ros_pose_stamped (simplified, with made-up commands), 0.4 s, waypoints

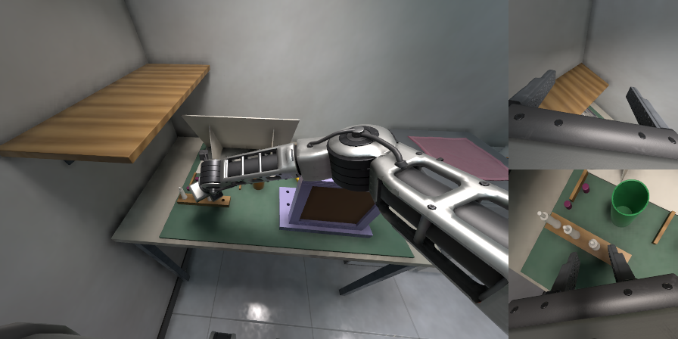R 455 190 103, 38 33 -86, 66 -75 0, 45. L 532 209 806, 73 50 -45, 57 -82 0, 110. Base. Head 5 46. Camera 120 6 575, 69 6 -72, 8 -100 0
right_pose: {position: {x: 0.4552, y: 0.1899, z: 0.1030}, orientation: {x: -0.904, y: -0.339, z: -0.245, w: 0.092}}
right_gripper: {position: 0.0446}
left_pose: {position: {x: 0.5322, y: 0.2089, z: 0.8061}, orientation: {x: -0.814, y: -0.253, z: -0.499, w: 0.154}}
left_gripper: {position: 0.1100}
base: {forward: 0.0000, left: 0.0000, turn_left: 0.000}
head: {pan: 0.080, tilt: 0.805}

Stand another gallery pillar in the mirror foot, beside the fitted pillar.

right_pose: {position: {x: 0.4737, y: 0.2050, z: 0.0597}, orientation: {x: -0.904, y: -0.339, z: -0.245, w: 0.092}}
